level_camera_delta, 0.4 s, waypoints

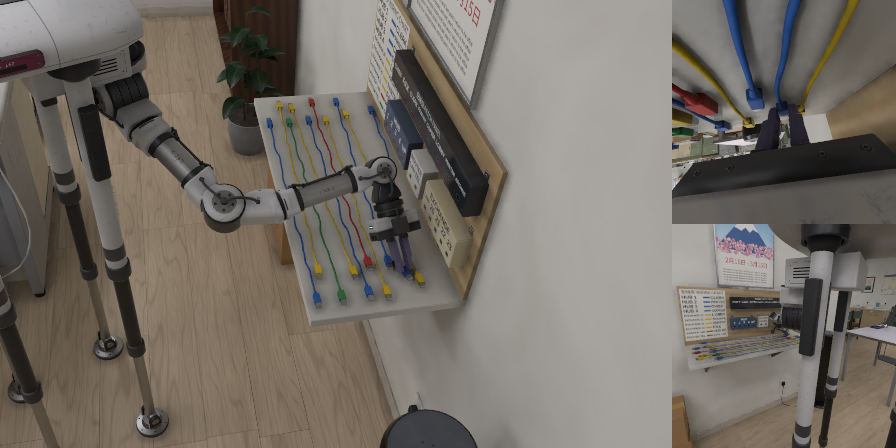R 252 1168 1100, 31 71 -63, 90 -1 43, 14. Base. Camera 1988, 6 69 72, 100 -8 0

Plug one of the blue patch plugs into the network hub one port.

R492475507500497500486 B500500500
